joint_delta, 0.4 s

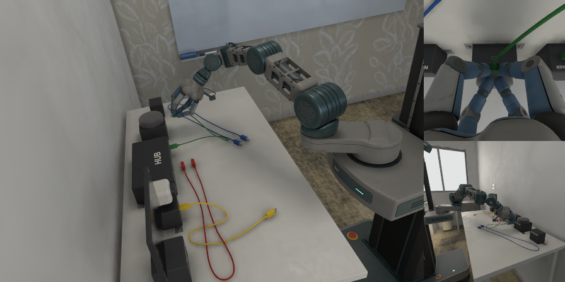R joints 31 45 64 48 -54 34 -70, 561 -583 101, 71 -8 -70, 57 64 51, 14, tips 0 -21 155, 21 0 155, 0 12 158, -12 0 158. Torso joints 575. Base. Camera 705 646 778, -18 -80 -57, -94 31 -13

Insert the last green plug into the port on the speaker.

R492502517501518485486486t500524486i462500472m500500500r501500499 B500500500
